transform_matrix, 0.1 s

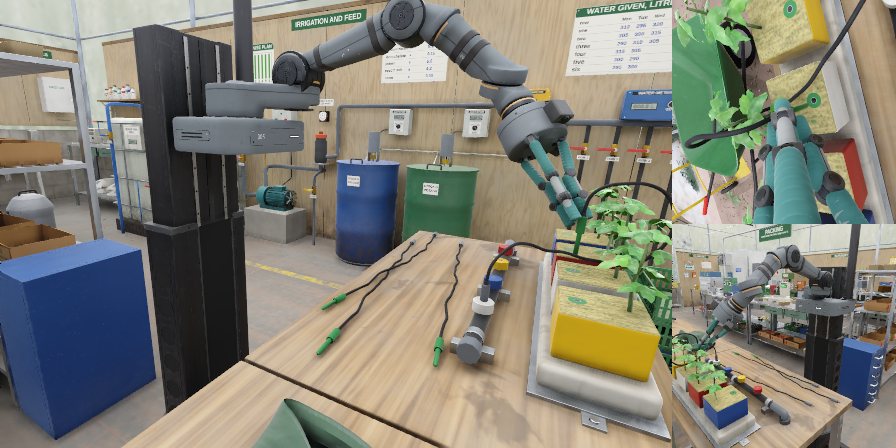R 786 -3 195, 50 -44 -75, -85 -40 -33, 15. Base. Camera 724 -691 320, -46 85 -25, 87 49 2
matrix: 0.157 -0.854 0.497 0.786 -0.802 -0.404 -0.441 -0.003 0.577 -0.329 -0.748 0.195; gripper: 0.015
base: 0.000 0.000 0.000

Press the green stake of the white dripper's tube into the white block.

matrix: 0.158 -0.853 0.497 0.786 -0.801 -0.405 -0.440 -0.005 0.577 -0.328 -0.748 0.187; gripper: 0.000
